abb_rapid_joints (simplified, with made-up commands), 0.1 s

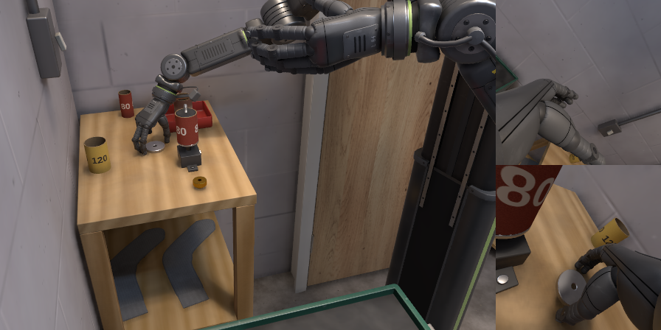R joints 8 40 -1 54 75 -44 -56, 464 -496 871, 1 -1 -100, 97 25 0, 64, tips 13 1 105, 20 77 105, 5 77 105, -8 34 55, -19 34 49. L joints 17 26 -13 134 48 -57 102, 477 57 1325, 17 -98 2, -95 -16 28, 81, tips 13 10 103, 18 -89 104, 3 -89 105, -11 -90 102, -24 -88 86. Torso joints 934. Base. Camera 811 509 1474, -45 -71 -54, -85 53 0
T_ROB_R: MoveAbsJ [8.4,40.3,-1.0,54.0,74.8,-43.8,-56.0], v10, fine, tool0;
T_ROB_R: g_MoveTo 63.7;
T_ROB_R: Set_thumb [12.9,0.8,104.6];
T_ROB_R: Set_index [20.3,77.1,105.3];
T_ROB_R: Set_middle [5.5,77.0,104.8];
T_ROB_R: Set_ring [-8.4,33.8,55.4];
T_ROB_R: Set_little [-18.5,33.5,49.4];
T_ROB_L: MoveAbsJ [17.2,26.2,-12.6,134.4,48.1,-56.7,102.0], v10, fine, tool0;
T_ROB_L: g_MoveTo 80.6;
T_ROB_L: Set_thumb [12.6,10.3,103.3];
T_ROB_L: Set_index [17.8,-89.0,104.3];
T_ROB_L: Set_middle [3.3,-89.5,105.3];
T_ROB_L: Set_ring [-10.6,-90.1,102.1];
T_ROB_L: Set_little [-23.7,-87.9,85.7];
Set_torso [933.7];
Set_base [0.0,0.0,0.0];

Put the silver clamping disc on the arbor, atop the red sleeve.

T_ROB_R: MoveAbsJ [8.7,40.2,-1.2,53.4,74.7,-43.9,-56.1], v30, fine, tool0;
T_ROB_R: g_MoveTo 46.3;
T_ROB_R: Set_thumb [12.9,10.9,104.6];
T_ROB_R: Set_index [20.3,66.9,105.3];
T_ROB_R: Set_middle [5.5,66.5,105.3];
T_ROB_R: Set_ring [-8.4,33.9,55.3];
T_ROB_R: Set_little [-17.6,32.6,50.3];
T_ROB_L: MoveAbsJ [17.4,26.1,-12.7,134.4,48.0,-56.8,102.0], v10, fine, tool0;
